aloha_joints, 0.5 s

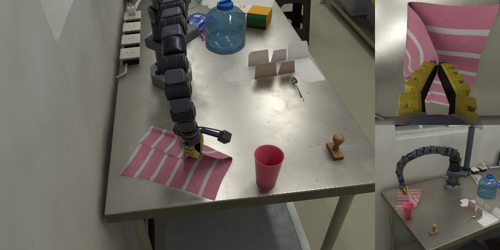R joints 21 24 16 9 -3 28 -62, 388 -317 103, -5 25 -97, 19 -95 -26, 0. Camera 827 -797 791, -51 53 -68, 76 64 -7
[0.365, 0.420, 0.284, 0.155, -0.044, 0.481, -1.080, 0.00]

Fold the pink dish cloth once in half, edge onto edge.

[0.347, 0.510, 0.329, 0.094, 0.162, 0.470, -0.835, 0.00]
